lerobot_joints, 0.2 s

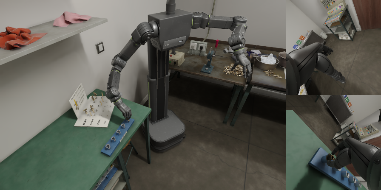R joints -31 34 32 89 81 -57 -79, 301 -493 67, 12 -9 -99, 82 57 4, 13, tips 12 22 104, 12 57 105, 5 37 58, -8 35 51, -18 33 48. L joints 80 60 -87 118 50 -69 64, 524 221 316, 0 0 -100, -100 0 0, 81, tips 13 10 103, 18 -89 104, 3 -90 105, -11 -90 102, -24 -88 86. Torso joints 930. Base. Camera 1047 -675 880, -71 30 -64, 44 90 -6
{"right_j1.pos": -31.1, "right_j2.pos": 34.4, "right_j3.pos": 31.8, "right_j4.pos": 88.9, "right_j5.pos": 81.3, "right_j6.pos": -57.2, "right_j7.pos": -79.4, "right_grip.pos": 16, "right_thumb_x.pos": 12.4, "right_thumb_y.pos": 21.6, "right_thumb_z.pos": 104.3, "right_index_x.pos": 12.3, "right_index_y.pos": 56.9, "right_index_z.pos": 105.1, "right_middle_x.pos": 5.4, "right_middle_y.pos": 37.0, "right_middle_z.pos": 57.8, "right_ring_x.pos": -8.2, "right_ring_y.pos": 35.4, "right_ring_z.pos": 51.4, "right_little_x.pos": -18.3, "right_little_y.pos": 32.8, "right_little_z.pos": 47.9, "left_j1.pos": 79.8, "left_j2.pos": 60.5, "left_j3.pos": -86.8, "left_j4.pos": 117.8, "left_j5.pos": 50.0, "left_j6.pos": -68.8, "left_j7.pos": 64.5, "left_grip.pos": 100, "left_thumb_x.pos": 12.6, "left_thumb_y.pos": 10.3, "left_thumb_z.pos": 103.3, "left_index_x.pos": 17.7, "left_index_y.pos": -89.0, "left_index_z.pos": 104.3, "left_middle_x.pos": 3.3, "left_middle_y.pos": -89.5, "left_middle_z.pos": 105.3, "left_ring_x.pos": -10.5, "left_ring_y.pos": -90.1, "left_ring_z.pos": 102.1, "left_little_x.pos": -23.7, "left_little_y.pos": -87.9, "left_little_z.pos": 85.7, "t1.pos": 930.1, "forward.pos": 0.0, "left.pos": 0.0, "turn_left.pos": 0.0}

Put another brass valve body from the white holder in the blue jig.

{"right_j1.pos": -32.3, "right_j2.pos": 34.8, "right_j3.pos": 32.9, "right_j4.pos": 91.0, "right_j5.pos": 81.3, "right_j6.pos": -57.9, "right_j7.pos": -77.7, "right_grip.pos": 17, "right_thumb_x.pos": 12.5, "right_thumb_y.pos": 21.0, "right_thumb_z.pos": 104.7, "right_index_x.pos": 12.1, "right_index_y.pos": 57.7, "right_index_z.pos": 105.4, "right_middle_x.pos": 5.4, "right_middle_y.pos": 36.9, "right_middle_z.pos": 59.3, "right_ring_x.pos": -8.2, "right_ring_y.pos": 35.3, "right_ring_z.pos": 52.8, "right_little_x.pos": -18.2, "right_little_y.pos": 32.5, "right_little_z.pos": 49.4, "left_j1.pos": 79.8, "left_j2.pos": 60.5, "left_j3.pos": -86.8, "left_j4.pos": 117.8, "left_j5.pos": 50.0, "left_j6.pos": -68.8, "left_j7.pos": 64.5, "left_grip.pos": 100, "left_thumb_x.pos": 12.6, "left_thumb_y.pos": 10.3, "left_thumb_z.pos": 103.3, "left_index_x.pos": 17.7, "left_index_y.pos": -89.0, "left_index_z.pos": 104.3, "left_middle_x.pos": 3.3, "left_middle_y.pos": -89.5, "left_middle_z.pos": 105.3, "left_ring_x.pos": -10.5, "left_ring_y.pos": -90.1, "left_ring_z.pos": 102.1, "left_little_x.pos": -23.7, "left_little_y.pos": -87.9, "left_little_z.pos": 85.7, "t1.pos": 930.1, "forward.pos": 0.1, "left.pos": 0.1, "turn_left.pos": 0.0}
